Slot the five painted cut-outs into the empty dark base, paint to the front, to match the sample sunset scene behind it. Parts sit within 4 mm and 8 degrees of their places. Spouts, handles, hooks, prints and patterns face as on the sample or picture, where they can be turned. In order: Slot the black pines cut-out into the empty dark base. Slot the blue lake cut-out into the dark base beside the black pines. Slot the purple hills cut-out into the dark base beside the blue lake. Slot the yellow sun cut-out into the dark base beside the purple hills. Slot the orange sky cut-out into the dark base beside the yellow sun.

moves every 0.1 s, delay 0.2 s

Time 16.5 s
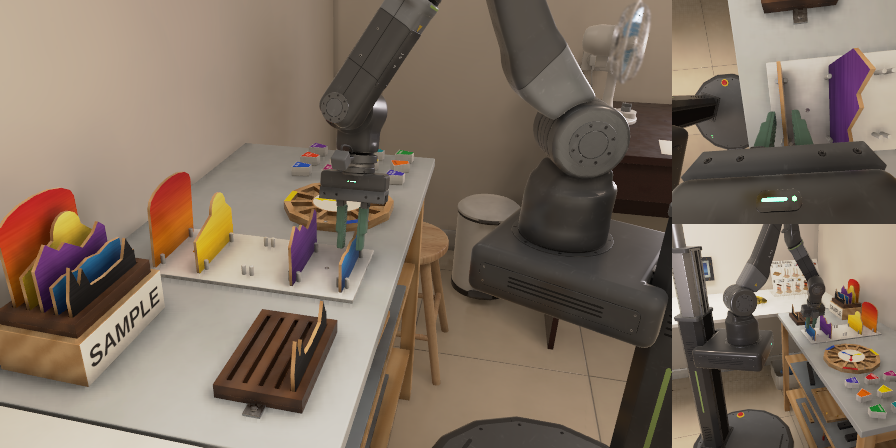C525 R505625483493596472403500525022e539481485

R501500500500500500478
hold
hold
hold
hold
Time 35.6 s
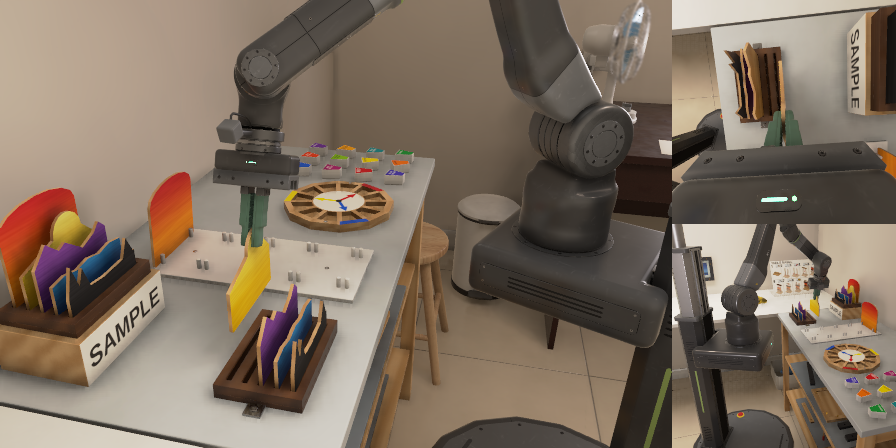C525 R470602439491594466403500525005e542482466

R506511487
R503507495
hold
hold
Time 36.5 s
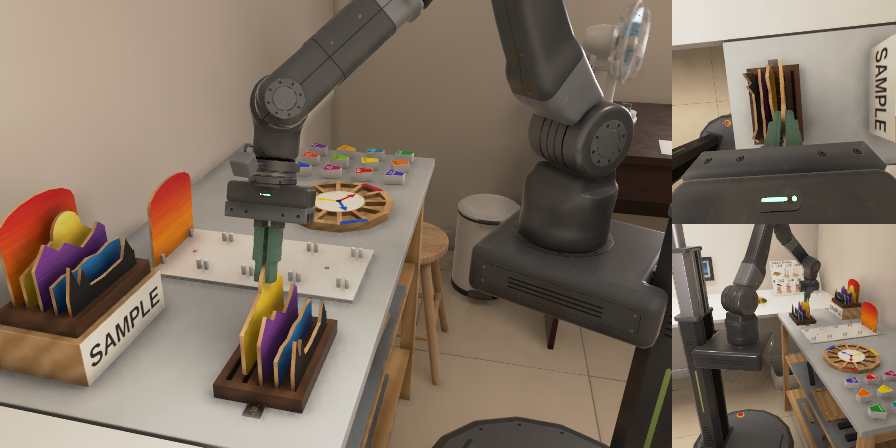C525 R475608427492594466403500525005e542484460

R501509501
R501508501
R501506501
hold
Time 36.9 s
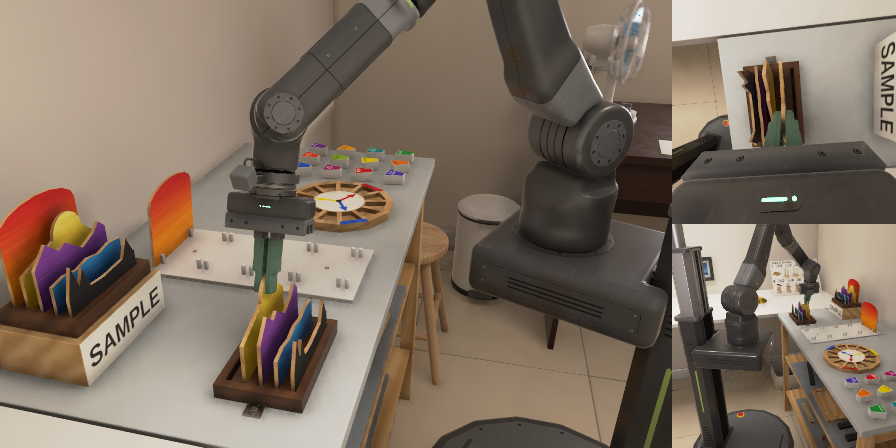C525 R475612427491594467403500525005e539486458

hold
hold
R500500500500500500510
R500500500500500500506
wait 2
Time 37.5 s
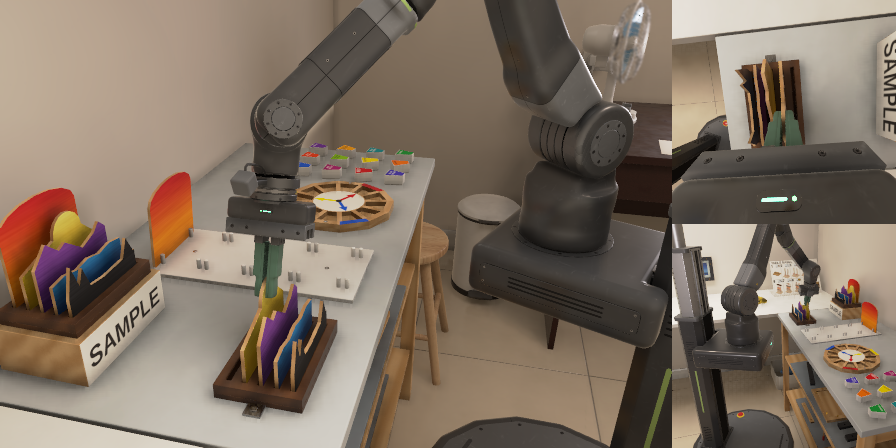C525 R475614427492594467403500525005e538486458

hold
hold
R501499501500500501512
hold
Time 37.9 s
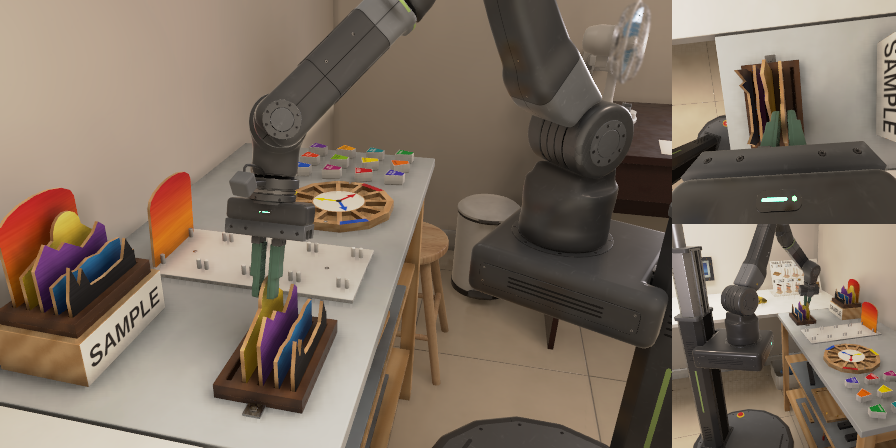C525 R474614427492594467403500525011e538487458

hold
hold
hold
hold
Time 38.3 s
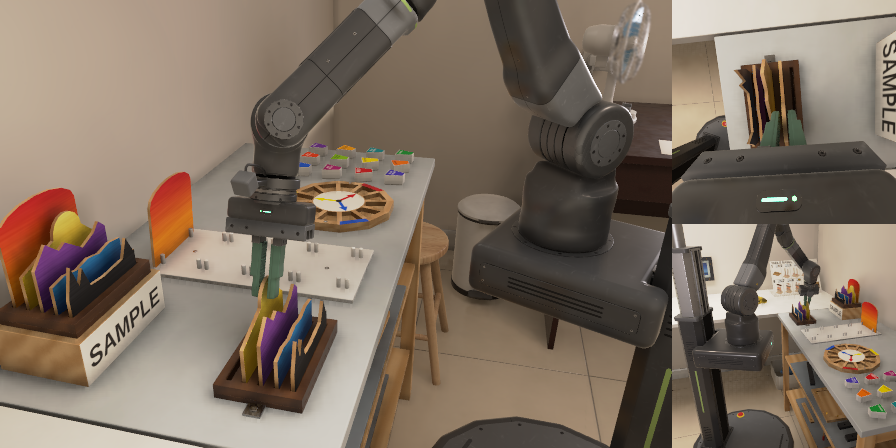C525 R474614427491594467403499525021e538486458

hold
hold
hold
hold
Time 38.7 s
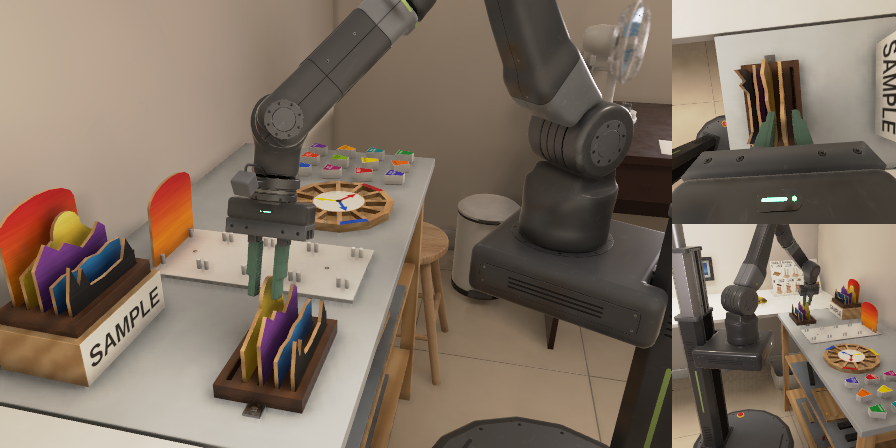C525 R474614427491594467403500525023e538486458

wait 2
R501487501
R500473502
R499464508
R496462517500500500515
R489466529
R484473539499500500500
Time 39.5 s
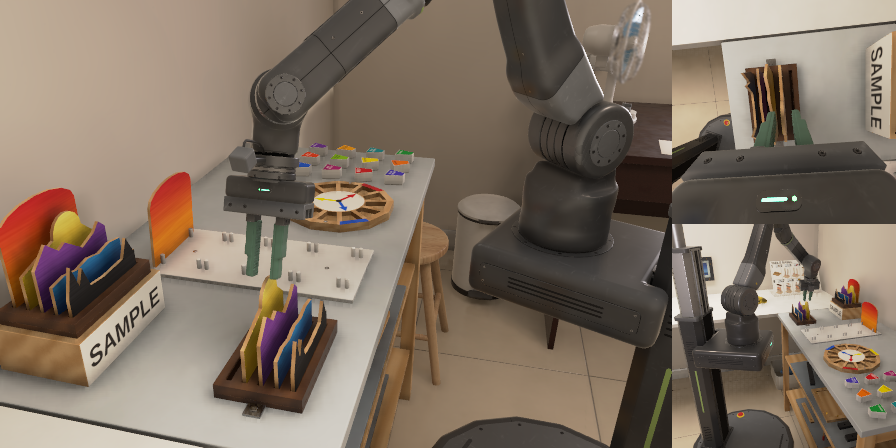C525 R474604428491594467403499525023e544482461

R480482544
R477487546
R476492546
R475494546500500500500
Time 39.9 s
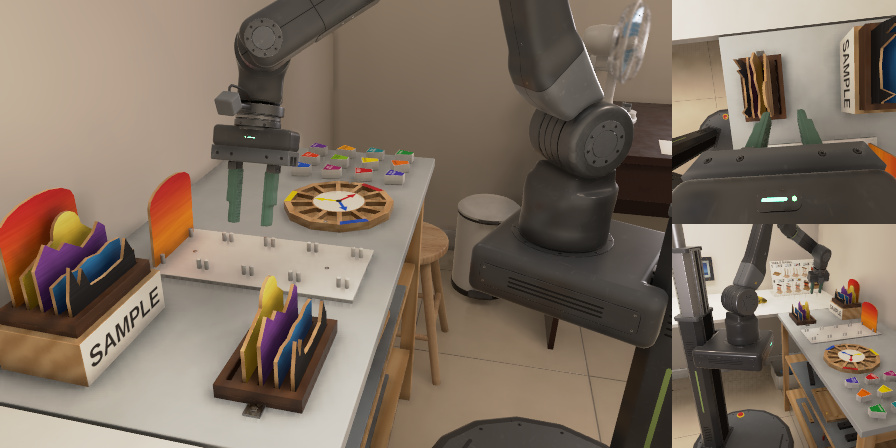C525 R468592444491594466403500525038e546479470

R474495545
R473496545500500500500
R473498544
R472499544499500500500
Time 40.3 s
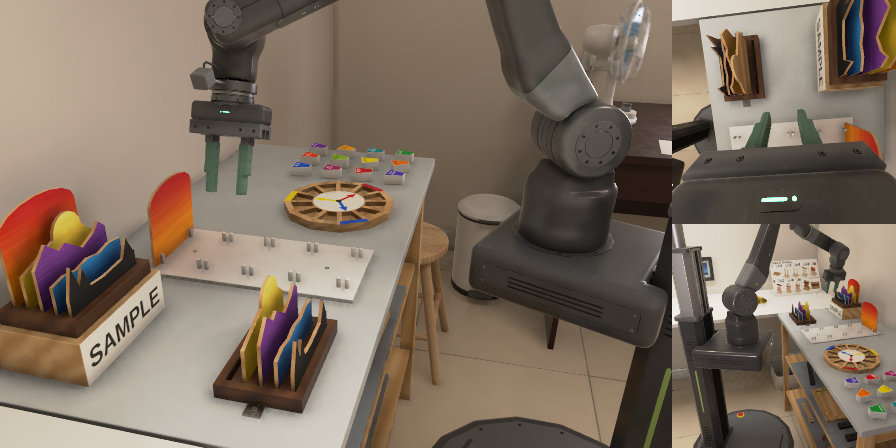C525 R456589463491593466403500525038e538482478

R471500543
R471501543
R471501542
R471503542
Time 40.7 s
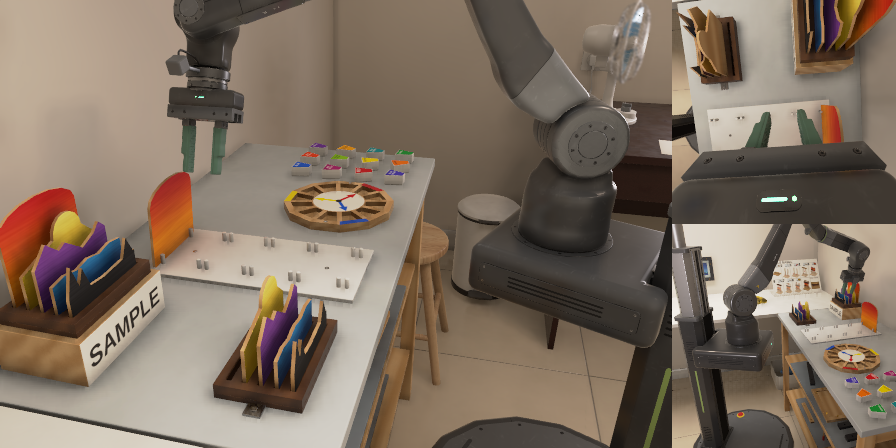C525 R443589483492593464403501525038e528489487

R472505538
R476507533
R482509524
R488510516
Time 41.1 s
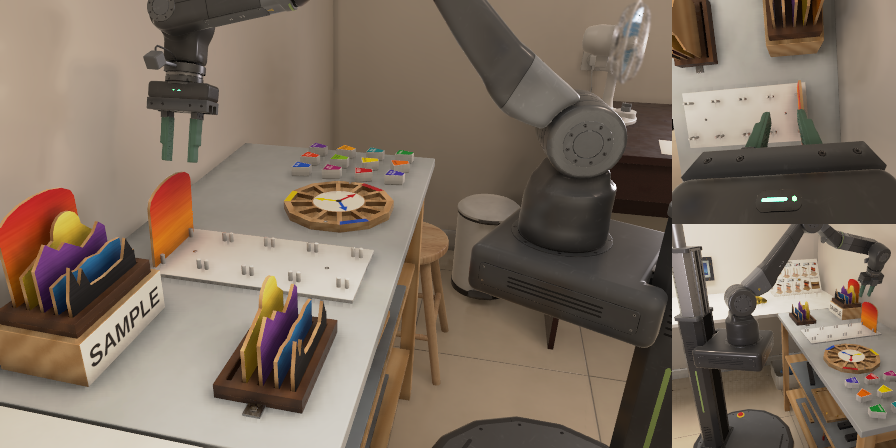C525 R430591500492593465403501525038e517500495

R495506508
R500502503
hold
hold
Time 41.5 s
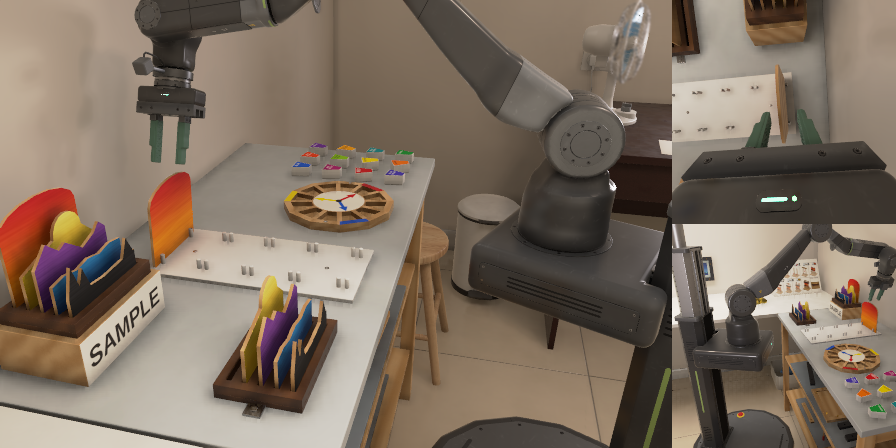C525 R423595508492593465403501525038e511508499

hold
hold
hold
R502498499
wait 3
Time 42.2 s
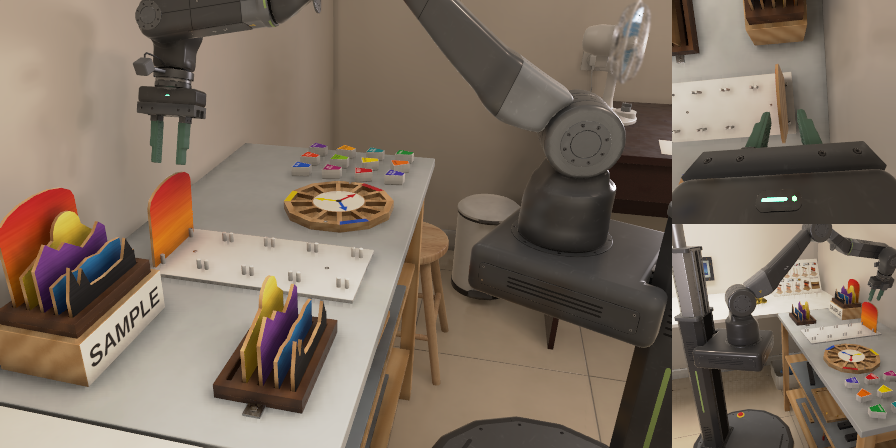C525 R424595508492593465403501525038e511508499

R501509499
R500519497
R500521497499499501500
R500517498
R501512499
